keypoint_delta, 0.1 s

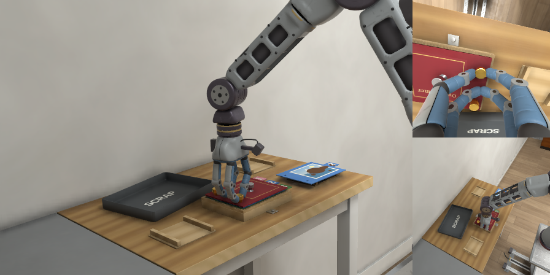R 39 437 1183, 0 100 0, -57 0 -82, 14, tips 18 -16 146, 18 15 146, -18 4 142, -18 -6 143. Base. Camera 492, -1 24 97, 100 6 0

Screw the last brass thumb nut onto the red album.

R506500505501500482504500521t500519491i500472486m500483491r500517491 B500500500
